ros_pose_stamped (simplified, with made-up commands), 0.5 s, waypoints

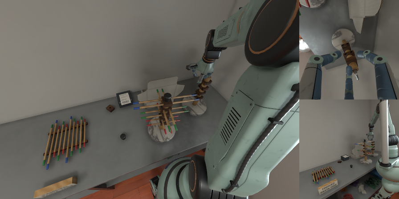R 412 -294 339, 18 -20 -96, 69 -67 27, 46, tips 0 -31 147, 27 15 147, -27 15 147. Base. Head -22 50. Camera 39 181 766, 59 -24 -77, -38 -93 0
pose: {position: {x: 0.4123, y: -0.2940, z: 0.3389}, orientation: {x: 0.914, y: 0.382, z: 0.047, w: 0.130}}
gripper: {position: 0.0456}
thumb: {thumb_x: 0.0000, thumb_y: -0.0309, thumb_z: 0.1466}
index: {index_x: 0.0268, index_y: 0.0154, index_z: 0.1468}
middle: {middle_x: -0.0267, middle_y: 0.0151, middle_z: 0.1466}
base: {forward: 0.0000, left: 0.0000, turn_left: 0.000}
head: {pan: -0.386, tilt: 0.878}

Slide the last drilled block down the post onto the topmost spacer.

pose: {position: {x: 0.4123, y: -0.2942, z: 0.3390}, orientation: {x: 0.914, y: 0.382, z: 0.047, w: 0.130}}
gripper: {position: 0.0460}
thumb: {thumb_x: 0.0000, thumb_y: -0.0307, thumb_z: 0.1462}
index: {index_x: 0.0264, index_y: 0.0152, index_z: 0.1466}
middle: {middle_x: -0.0268, middle_y: 0.0150, middle_z: 0.1465}
base: {forward: 0.0000, left: 0.0379, turn_left: -0.002}
